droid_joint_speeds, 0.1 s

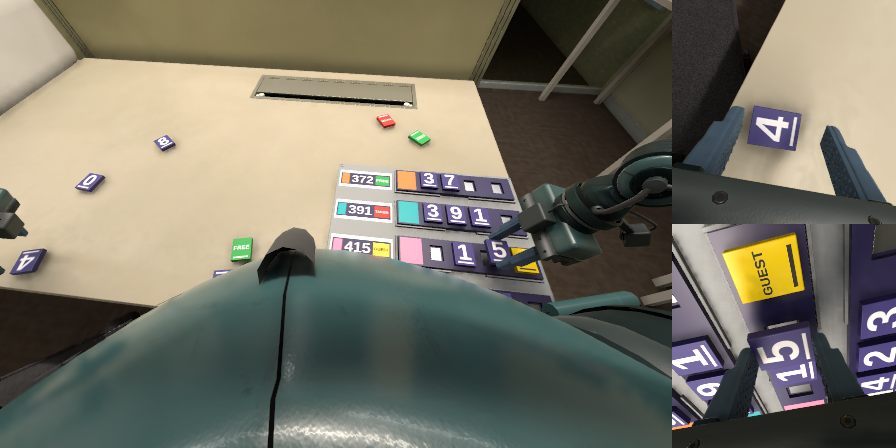R joints 86 108 -100 140 -89 69 -46, 246 -337 55, 6 25 -97, -97 25 0, 48. L joints 75 86 -88 103 -121 87 111, 378 563 53, 1 46 -89, 100 -1 1, 68. Torso joints 285. Base. Head -8 58. Camera 98 -10 449, 53 -8 -85, -14 -99 0

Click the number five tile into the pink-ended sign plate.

[-0.01, -0.06, -0.16, 0.00, -0.14, -0.12, 0.06, 0.66, 0.03, 0.01, 0.02, 0.01, 0.01, 0.04, -0.02, 0.39, -0.016, 0.000, 0.000, 0.00, 0.00, 0.00]
